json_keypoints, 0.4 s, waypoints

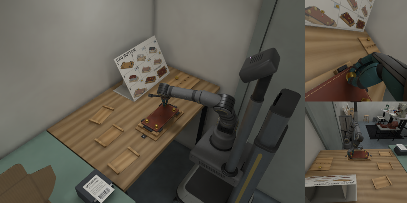R 426 99 58, 1 1 -100, 36 -93 0, 9, tips 12 28 105, 21 50 105, 5 50 105. Base. Camera -178 1008 1006, 46 -60 -65, -79 -62 1
{"arm": {"points": [425.3, 98.3, 178.3, 421.0, 112.9, 58.3, 431.5, 85.7, 58.2], "thumb": [12.0, 28.2, 104.6], "index": [20.8, 50.0, 105.3], "middle": [5.4, 50.0, 105.0]}, "base": [0.0, 0.0, 0.000]}

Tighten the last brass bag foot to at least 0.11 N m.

{"arm": {"points": [427.1, 99.4, 176.5, 431.2, 108.8, 56.5, 422.6, 90.7, 56.4], "thumb": [17.0, 42.2, 99.6], "index": [18.8, 42.8, 103.0], "middle": [5.1, 44.5, 102.7]}, "base": [0.1, -0.1, 0.000]}
